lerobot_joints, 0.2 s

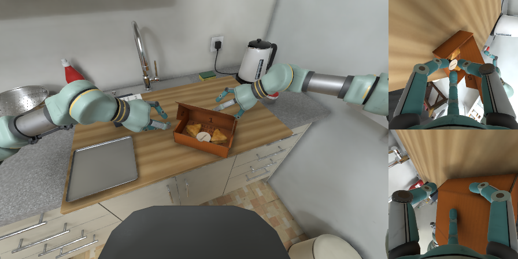R joints 97 43 -106 91 -68 45 8, 591 -103 122, 22 69 -69, -94 -5 -34, 72, tips 0 -44 146, 38 22 146, -38 22 147. L joints 70 51 -63 130 -135 76 44, 490 104 152, 47 -54 -70, 82 -2 57, 21, tips 0 18 146, 16 -9 147, -16 -9 147. Torso joints 402. Base. Head 0 47. Camera 106 0 526, 68 0 -73, 0 -100 0
{"right_j1.pos": 96.6, "right_j2.pos": 42.9, "right_j3.pos": -105.9, "right_j4.pos": 91.0, "right_j5.pos": -67.8, "right_j6.pos": 45.4, "right_j7.pos": 7.7, "right_grip.pos": 50, "right_thumb_x.pos": 0.0, "right_thumb_y.pos": -44.3, "right_thumb_z.pos": 146.2, "right_index_x.pos": 37.7, "right_index_y.pos": 21.8, "right_index_z.pos": 146.4, "right_middle_x.pos": -37.9, "right_middle_y.pos": 21.7, "right_middle_z.pos": 146.9, "left_j1.pos": 69.9, "left_j2.pos": 51.3, "left_j3.pos": -63.5, "left_j4.pos": 130.3, "left_j5.pos": -135.1, "left_j6.pos": 76.4, "left_j7.pos": 44.1, "left_grip.pos": 15, "left_thumb_x.pos": 0.0, "left_thumb_y.pos": 18.3, "left_thumb_z.pos": 146.4, "left_index_x.pos": 16.2, "left_index_y.pos": -9.2, "left_index_z.pos": 147.0, "left_middle_x.pos": -16.4, "left_middle_y.pos": -9.3, "left_middle_z.pos": 146.6, "t1.pos": 401.6, "forward.pos": 0.0, "left.pos": 0.0, "turn_left.pos": 0.0, "pan.pos": 0.0, "tilt.pos": 46.9}

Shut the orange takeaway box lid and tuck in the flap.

{"right_j1.pos": 96.6, "right_j2.pos": 42.9, "right_j3.pos": -105.9, "right_j4.pos": 91.0, "right_j5.pos": -67.8, "right_j6.pos": 45.3, "right_j7.pos": 7.8, "right_grip.pos": 51, "right_thumb_x.pos": 0.0, "right_thumb_y.pos": -44.9, "right_thumb_z.pos": 146.3, "right_index_x.pos": 38.2, "right_index_y.pos": 21.7, "right_index_z.pos": 146.2, "right_middle_x.pos": -38.0, "right_middle_y.pos": 23.6, "right_middle_z.pos": 146.0, "left_j1.pos": 70.6, "left_j2.pos": 51.4, "left_j3.pos": -63.9, "left_j4.pos": 130.1, "left_j5.pos": -134.5, "left_j6.pos": 76.8, "left_j7.pos": 42.7, "left_grip.pos": 15, "left_thumb_x.pos": 0.0, "left_thumb_y.pos": 18.4, "left_thumb_z.pos": 146.4, "left_index_x.pos": 16.0, "left_index_y.pos": -9.1, "left_index_z.pos": 147.0, "left_middle_x.pos": -16.4, "left_middle_y.pos": -9.2, "left_middle_z.pos": 146.5, "t1.pos": 401.5, "forward.pos": 0.0, "left.pos": 0.0, "turn_left.pos": 0.0, "pan.pos": -0.2, "tilt.pos": 46.9}
